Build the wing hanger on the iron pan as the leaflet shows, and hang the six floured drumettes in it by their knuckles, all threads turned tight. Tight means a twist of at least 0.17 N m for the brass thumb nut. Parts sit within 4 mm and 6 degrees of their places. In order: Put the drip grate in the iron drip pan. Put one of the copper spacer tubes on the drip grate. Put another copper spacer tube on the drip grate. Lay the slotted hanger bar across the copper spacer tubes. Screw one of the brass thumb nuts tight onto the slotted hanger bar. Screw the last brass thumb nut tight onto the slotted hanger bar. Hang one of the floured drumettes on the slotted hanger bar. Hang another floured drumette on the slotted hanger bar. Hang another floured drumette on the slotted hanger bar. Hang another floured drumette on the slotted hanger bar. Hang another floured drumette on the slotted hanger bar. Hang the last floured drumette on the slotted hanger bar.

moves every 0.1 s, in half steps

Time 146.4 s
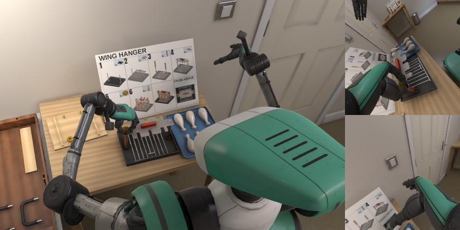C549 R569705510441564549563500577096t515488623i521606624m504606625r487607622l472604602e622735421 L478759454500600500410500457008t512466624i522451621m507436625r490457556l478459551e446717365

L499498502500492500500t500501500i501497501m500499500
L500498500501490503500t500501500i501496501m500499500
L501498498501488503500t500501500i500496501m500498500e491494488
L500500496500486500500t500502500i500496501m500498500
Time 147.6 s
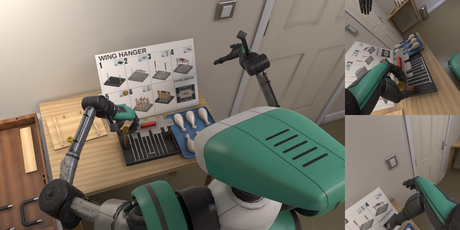C549 R569705510441564549563500577096t515488623i521606624m504606625r487607622l472604602e622735421 L478758454500600500416500446029t514476625i524432625m506431626r490459564l479461558e444716362

L466450504500488500500i500499500r500500502
L429460509500474500500m500499500r500501501
L400476512498462499500
L395488514500458500500t501501500
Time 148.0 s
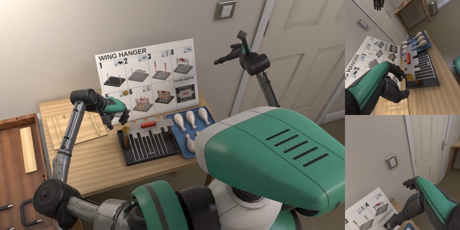C549 R569705510440564549563500577096t515488623i521606624m504606625r487607622l472604602e622735421 L467750455500600500425500434030t514476625i524431625m506430626r490460566l478461559e441713360

L395502514500458500500i500499500
L399516514500458500500
L402530513500458500500m500499500
L407542513500458500500t500501500i500499500e496500491
